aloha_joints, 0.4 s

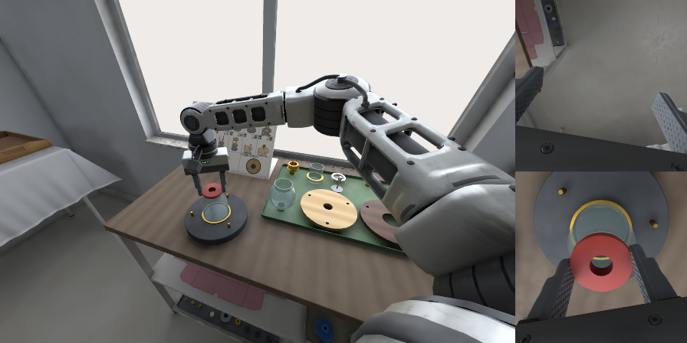R joints 103 25 -109 77 104 -80 67, 525 -133 130, 0 0 -100, 32 95 0, 56. L joints 170 46 -128 91 -39 115 -121, 307 274 471, 0 -1 -100, -34 94 -1, 110. Torso joints 355. Base. Head -31 35. Camera 116 -45 466, 71 -42 -57, -51 -86 0
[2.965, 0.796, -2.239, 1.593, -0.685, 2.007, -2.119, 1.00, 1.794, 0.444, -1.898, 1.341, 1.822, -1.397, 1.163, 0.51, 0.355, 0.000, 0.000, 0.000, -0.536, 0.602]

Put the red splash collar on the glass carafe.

[2.964, 0.795, -2.239, 1.591, -0.684, 2.008, -2.120, 1.00, 1.790, 0.444, -1.898, 1.340, 1.821, -1.395, 1.162, 0.69, 0.355, 0.000, 0.000, 0.000, -0.535, 0.602]
